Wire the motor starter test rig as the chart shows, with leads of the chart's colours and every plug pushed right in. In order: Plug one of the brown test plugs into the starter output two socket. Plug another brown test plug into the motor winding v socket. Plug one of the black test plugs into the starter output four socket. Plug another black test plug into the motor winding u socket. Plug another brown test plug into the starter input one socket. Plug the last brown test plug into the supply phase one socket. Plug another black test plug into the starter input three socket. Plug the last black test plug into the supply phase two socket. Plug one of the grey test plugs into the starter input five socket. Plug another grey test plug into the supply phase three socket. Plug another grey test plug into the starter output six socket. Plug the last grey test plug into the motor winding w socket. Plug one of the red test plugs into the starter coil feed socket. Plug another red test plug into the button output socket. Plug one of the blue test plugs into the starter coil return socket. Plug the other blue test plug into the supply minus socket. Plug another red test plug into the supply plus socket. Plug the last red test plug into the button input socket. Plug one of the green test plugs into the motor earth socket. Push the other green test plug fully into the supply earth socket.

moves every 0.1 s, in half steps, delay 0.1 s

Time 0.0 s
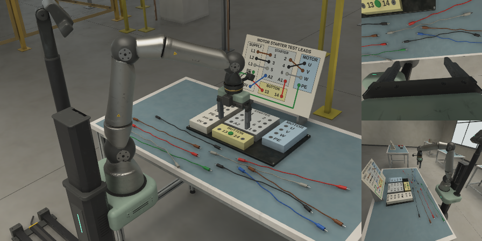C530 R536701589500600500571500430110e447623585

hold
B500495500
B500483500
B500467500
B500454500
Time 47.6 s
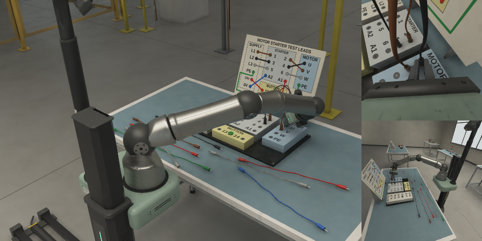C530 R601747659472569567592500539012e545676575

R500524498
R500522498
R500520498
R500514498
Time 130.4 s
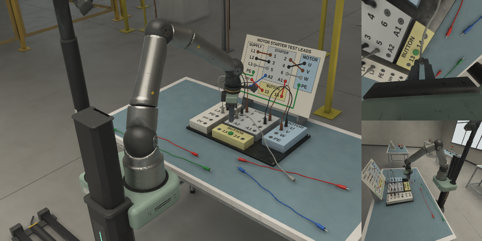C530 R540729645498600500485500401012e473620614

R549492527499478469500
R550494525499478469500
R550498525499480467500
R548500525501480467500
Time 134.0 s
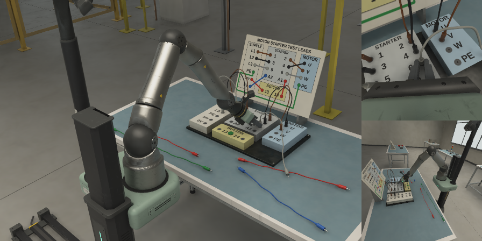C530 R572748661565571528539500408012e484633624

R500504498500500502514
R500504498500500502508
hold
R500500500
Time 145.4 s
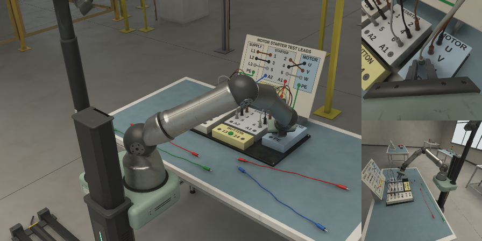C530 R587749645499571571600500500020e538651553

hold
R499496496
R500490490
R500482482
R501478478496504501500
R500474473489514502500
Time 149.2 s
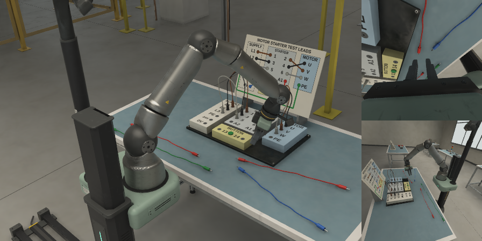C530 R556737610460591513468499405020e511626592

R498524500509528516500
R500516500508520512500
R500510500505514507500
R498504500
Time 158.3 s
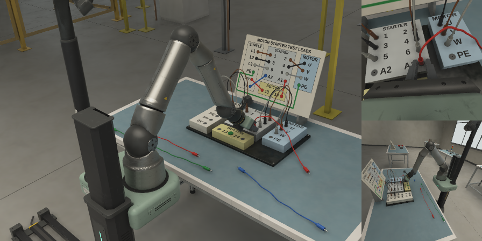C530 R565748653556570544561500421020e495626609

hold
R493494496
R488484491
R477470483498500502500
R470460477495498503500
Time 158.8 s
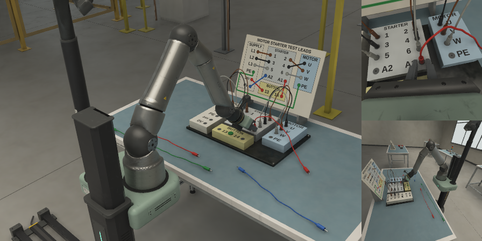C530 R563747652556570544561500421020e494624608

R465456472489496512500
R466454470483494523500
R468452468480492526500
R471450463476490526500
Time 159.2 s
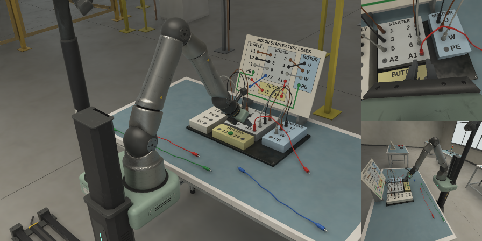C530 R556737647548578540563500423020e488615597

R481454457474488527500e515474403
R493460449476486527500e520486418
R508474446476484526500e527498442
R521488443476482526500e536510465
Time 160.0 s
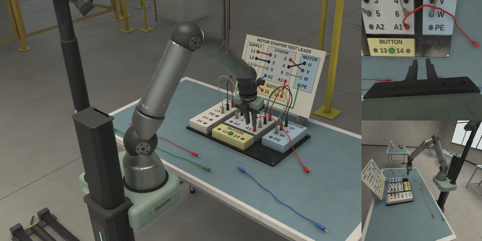C530 R559726625509599512579500439020e499612572

R557508463474478517500
R558508468474476515500
R560506470475476511500
R561506474475474511500
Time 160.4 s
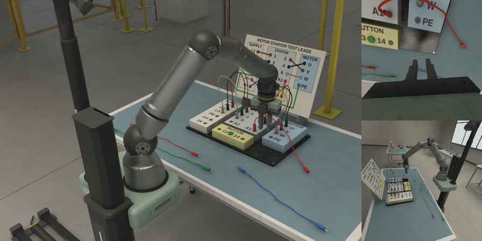C530 R571728617496600493588500453020e512621575

R563506475476474509500
R563508475478472507500
R561508474478470506500
R561510472479470504500
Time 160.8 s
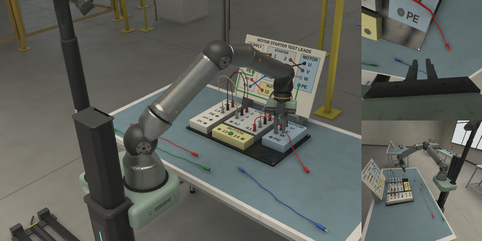C530 R584729611492596474596501472020e522633580

R559516474479468502500
R556522475480468500500
R552534478482468500500
R540542484482466498500
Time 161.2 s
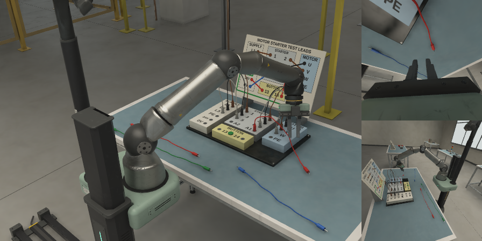C530 R598732605498591458600500495020e529643585

R525544489484466497500
R513538495486470497500
R506528499490476498500
R502518500494484499500
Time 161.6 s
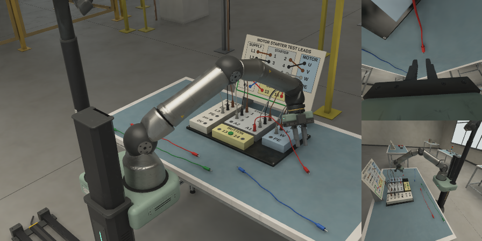C530 R604741603510585448598500520020e531649590

hold
hold
hold
hold
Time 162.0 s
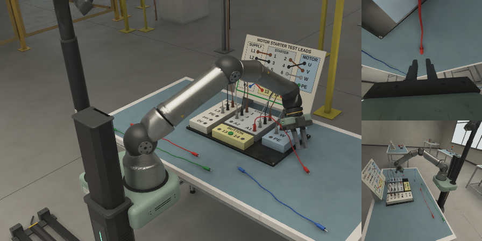C530 R604744603514583447596501526020e531649591

R502510490495500497506
R505520477491502496500
R509532467485504495500
R510542461481506494500e515542514
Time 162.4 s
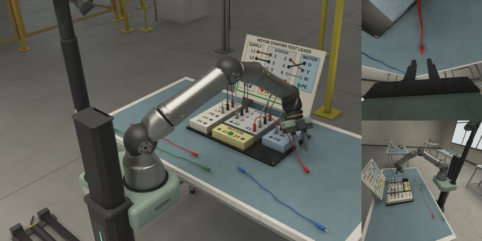C530 R605746599515580442597500525026e531650591

R509548467480504496500e517548514
R506548473482502496500
R503542484489502496500
R502534492
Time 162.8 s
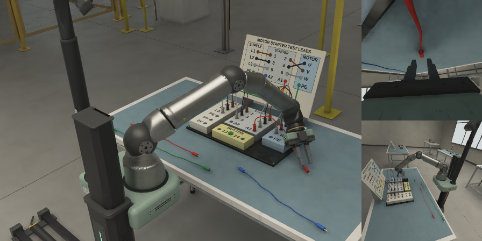C530 R607757593516571432597500523026e534660595

R501522496
R500514500
hold
hold
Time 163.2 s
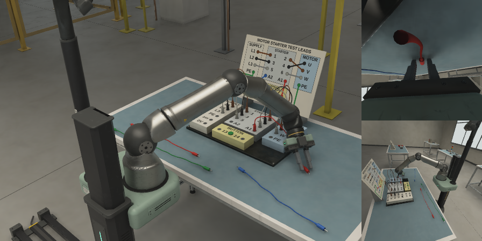C530 R607761592516571431597499522026e535664596

hold
R500500500500500500474
hold
hold
hold
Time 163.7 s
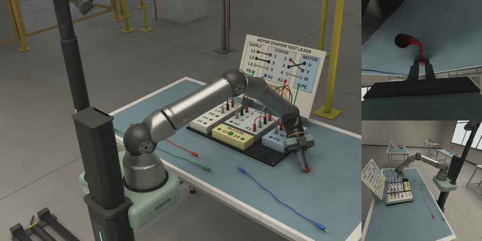C530 R607761592516571431597499522012e535664596

hold
hold
R500490500
R500476500502502500500
R498454502510508502500
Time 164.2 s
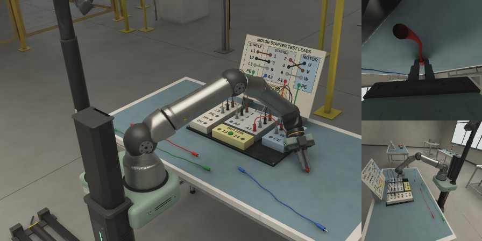C530 R607760592516571431598499522012e535664596

R495436503520514504500
R490426508525516506500
R483426513528518504500
R471432518530520502500
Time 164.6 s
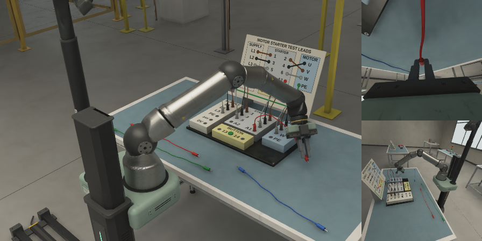C530 R605746593508581441599499512012e534654590

R460442524530520502500
R451456528530520502500
R446468531531520500500
R442478532531520499500
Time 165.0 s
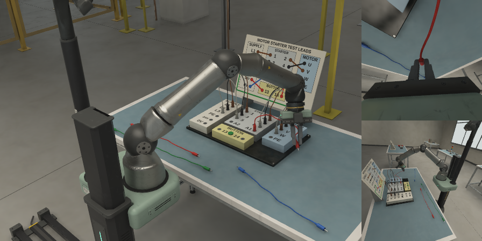C530 R596734599500592461600499497012e528640582

R439486534531518499500e468450458
R437492534531518499500
R438492530531518497500
R436492529532518495500
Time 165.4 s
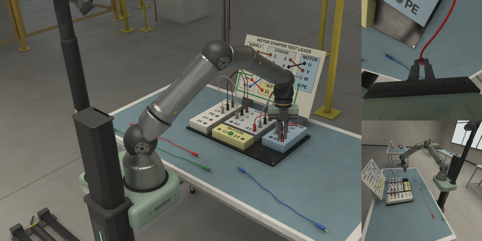C530 R583731606498599483598499483012e520628573

R436492529532518493500
R436492529532518493500
R435492527530516492500
R434492529531516490500
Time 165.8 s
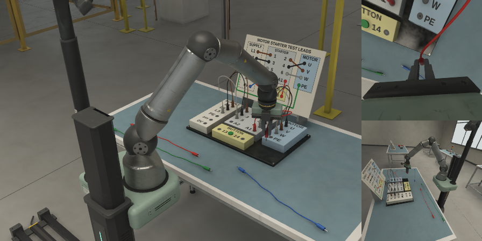C530 R569730613503600507595499469012e510618566

R436494531531516488500
R437494534531516488500
R441496538529516488500
R447502546530514486500
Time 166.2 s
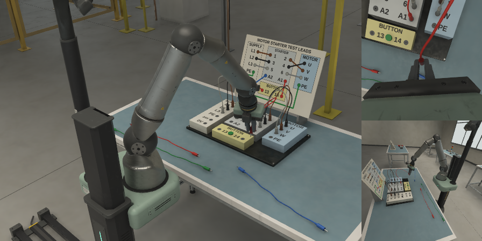C530 R555728620515595529590499457012e498610561

R456508552530514486500
R476516554530514484500
R496524556528514484500
R510534549526514483500
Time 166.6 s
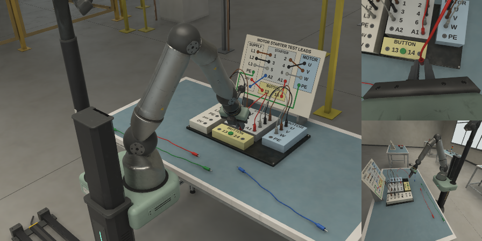C530 R547731631529584546585499447012e496609559

R514538538524512483500
R513538523519510486500
R507534514512506490500
R503524507507502495500
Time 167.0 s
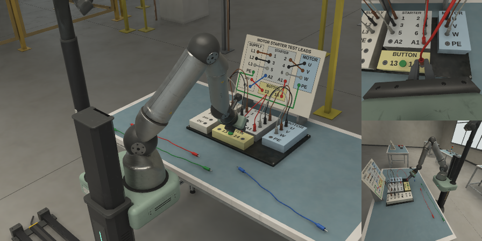C530 R550739638542572555580499440012e510618561

R502516502
hold
hold
R500500500
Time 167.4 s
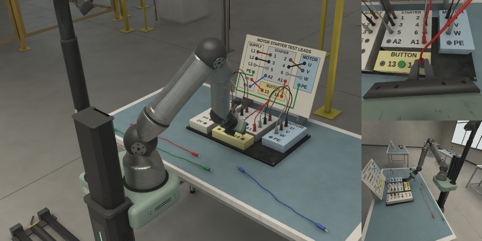C530 R550742639543570557580500440012e515622561

hold
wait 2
R500504498500500502500
R498508498
R498510498
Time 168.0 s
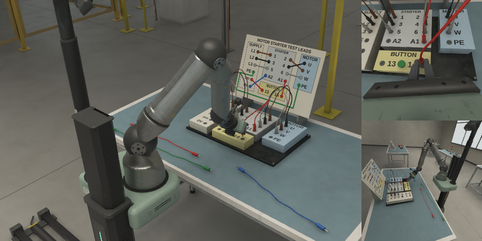C530 R550742638543571556580500440012e515622561

R500510500
R500512500
R500512500
R500514500
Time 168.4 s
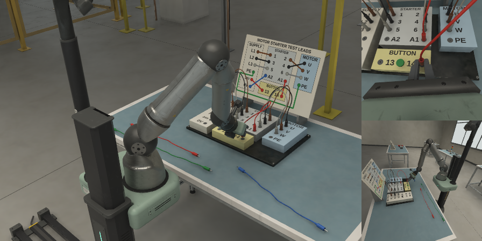C530 R550745638543570557580500440012e517624561

R500518498
R500520500
R500520500
R500524500
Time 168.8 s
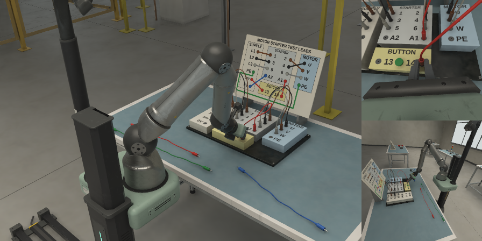C530 R550747638543570557580500440012e520626562

R500520500
hold
hold
R498508498
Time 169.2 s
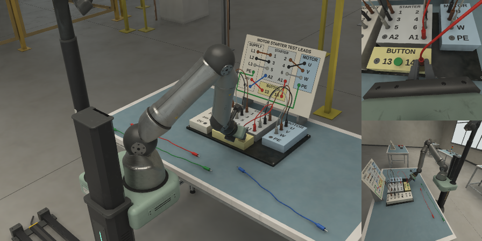C530 R550748639544569558580500440012e522628562

R498502498
R498500498
hold
hold
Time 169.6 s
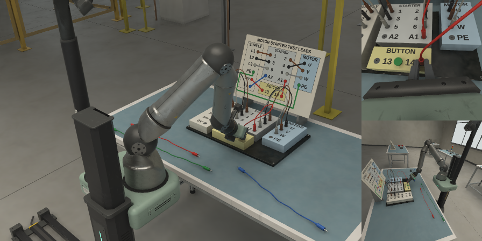C530 R550748639543570557580500440012e521627562

R498500498500500502514
R498500498500500502508
hold
R500500502498500500500
hold
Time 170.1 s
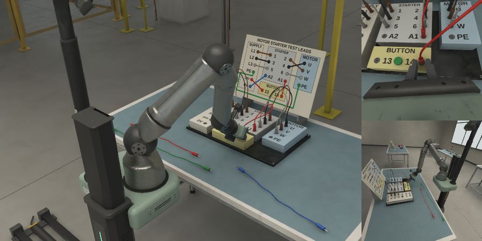C530 R550748638542571557580501440020e521627562

hold
hold
R495490493
R487478483
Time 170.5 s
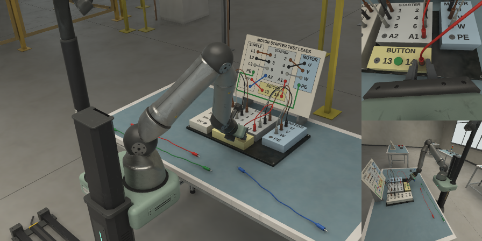C530 R550748638543571556580500440020e520627563

R477460466
R471446455497496503500
R468436448490490508500
R472436441481484512500
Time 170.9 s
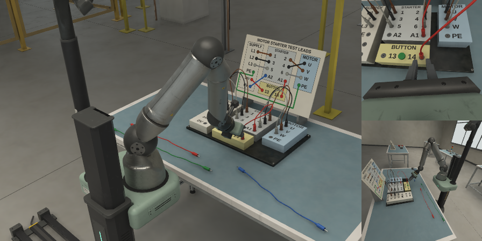C530 R545740632541572556580500440020e511618557

R486446432476482515500
R503458419474480517500
R523474415472478516500
R535486413472478514500e495508450
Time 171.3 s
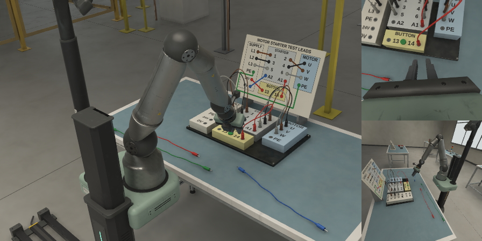C530 R542728617527584548587500451020e492609543

R544496418473478513500
R546502418473478513500
R549508416473478511500
R548510418472478508500
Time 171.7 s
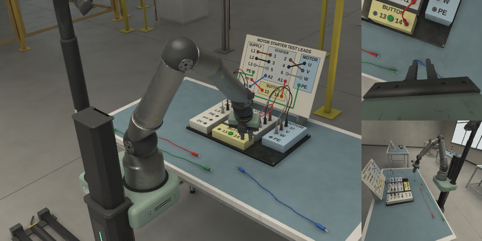C530 R550726598511594532594500466020e493611534

R548510418472476506500
R548510418472476506500
R549510416471476504500
R546508418471476502500
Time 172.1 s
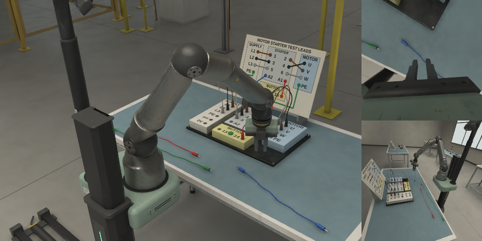C530 R561728580502599513599501483020e500615532

R544508418473476502500e526520493
R544508418473476500500e524520493
R544506418472474498500e521516496
R544502420472474498500
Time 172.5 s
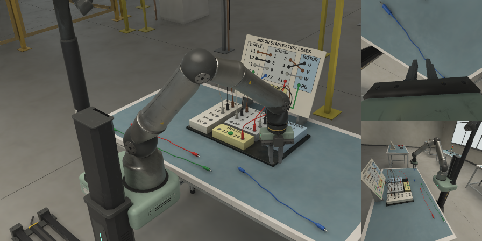C530 R571730562499600493600501502020e506620531

R546504418474474496500
R546506418475474494500
R546508418475472493500
R546512420475472493500e512514492
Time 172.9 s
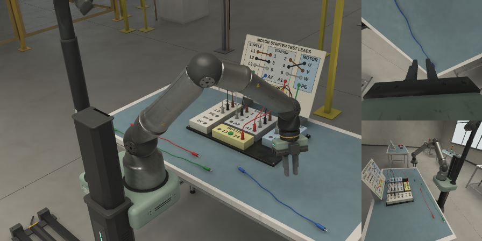C530 R581731544505596474598501521020e509622530

R543522423475472491500e517518489
R540532431478472489500
R529542451480472489500
R519544471482474490500
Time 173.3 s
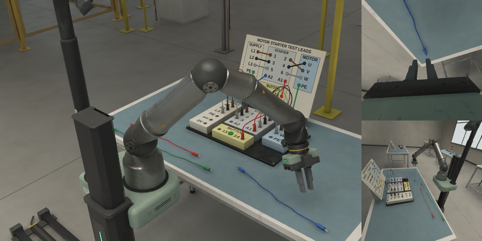C530 R590735527518590459591501541020e513626528

R509536488486480491500
R503524497491488494500
R500512502497494497500
R500504502
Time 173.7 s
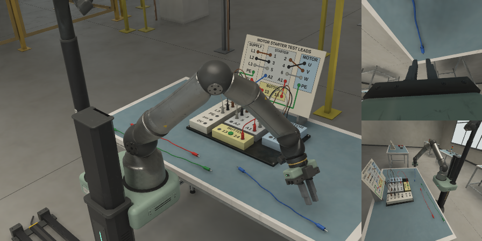C530 R593743522529584453584501554020e516628530

hold
hold
R506508491497498497506
R512518480491498494500
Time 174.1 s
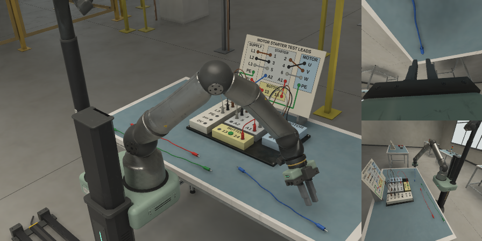C530 R593744522530583453583501555020e517628530

R520532472488496489500
R523542468485494486500e533538499
R520548472484496488500e536544495
R514548481486496489500
